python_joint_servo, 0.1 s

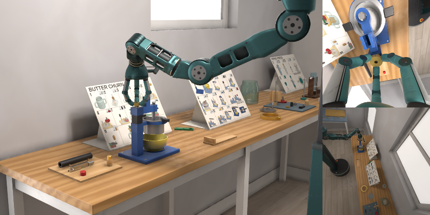R joints -26 55 62 -37 -99 -123, 623 199 237, 0 1 -100, -74 67 1, 27, tips 0 -22 151, 19 11 152, -18 11 151. Torso joints 768. Base. Camera -596 1305 567, 68 -70 -21, -71 -70 0
arm.servo_j([-0.461, 0.967, 1.088, -0.642, -1.721, -2.149])
arm.gripper.move(0.027)
arm.move_thumb(0.000, -0.022, 0.151)
arm.move_index(0.019, 0.011, 0.152)
arm.move_middle(-0.018, 0.011, 0.151)
torso.move(0.768)
base.move(0.000, 0.000, 0.000)

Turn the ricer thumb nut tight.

arm.servo_j([-0.469, 1.035, 0.942, -0.711, -1.814, -1.906])
arm.gripper.move(0.013)
arm.move_thumb(0.000, -0.021, 0.150)
arm.move_index(0.017, 0.010, 0.151)
arm.move_middle(-0.016, 0.010, 0.150)
